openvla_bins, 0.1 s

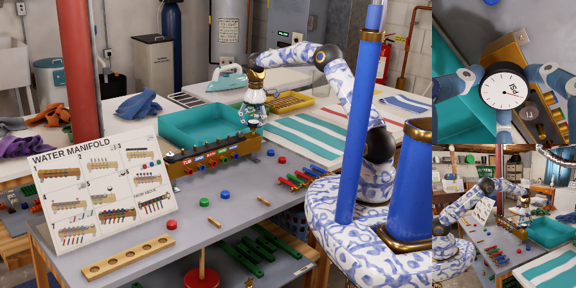R 155 -88 1870, -1 91 41, -35 38 -86, 46, tips 0 -30 146, 27 16 146, -27 16 146. Base. Camera 856, 2 -91 -41

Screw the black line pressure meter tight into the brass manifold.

128 130 129 128 128 128 56 128 128 128 128 128 128 128 128 128 128 128 128
